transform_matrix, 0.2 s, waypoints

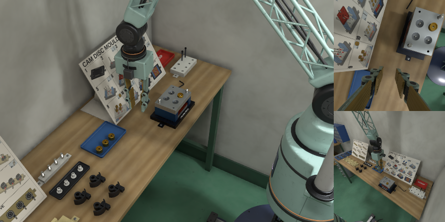R 698 86 134, -1 -2 -100, -99 -15 1, 38. Camera 54 994 1122, 36 -64 -68, -87 -50 1
matrix: 0.149 -0.989 -0.006 0.698 -0.989 -0.149 -0.020 0.086 0.019 0.009 -1.000 0.134; gripper: 0.038

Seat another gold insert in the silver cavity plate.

matrix: 0.192 -0.981 0.005 0.726 -0.981 -0.192 -0.003 0.139 0.004 -0.004 -1.000 0.115
